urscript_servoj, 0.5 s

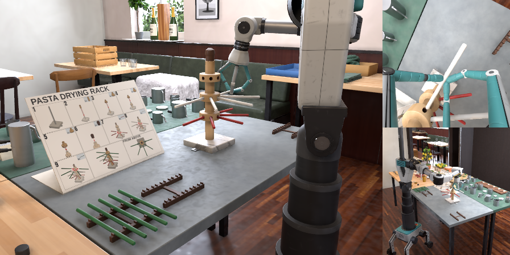R joints 113 117 -110 112 -104 82 22, 309 -578 172, 19 -8 -98, -88 42 -21, 5, tips 0 -14 166, 5 4 167, -6 4 167. Torso joints 368. Base. Camera 81 817 470, 26 -92 -29, -96 -27 -1
servoj([1.9790, 2.0405, -1.9217, 1.9527, -1.8107, 1.4261, 0.3873])
rq_move(248)
set_thumb([0.000, -0.014, 0.166])
set_index([0.005, 0.004, 0.167])
set_middle([-0.006, 0.004, 0.167])
set_torso([0.368])
set_base([0.000, 0.000, 0.0000])

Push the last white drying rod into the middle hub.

servoj([1.9787, 2.0335, -1.9254, 1.9618, -1.8047, 1.4251, 0.4385])
rq_move(255)
set_thumb([0.000, -0.006, 0.163])
set_index([-0.004, -0.002, 0.161])
set_middle([0.003, -0.002, 0.161])
set_base([0.000, 0.000, 0.0001])
